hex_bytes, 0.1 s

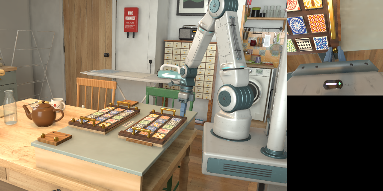R 222 399 1302, -5 100 2, 41 0 91, 16. Base. Camera 556, 1 23 97, 100 -4 0

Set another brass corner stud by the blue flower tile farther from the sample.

800800800800800800EE4800800800
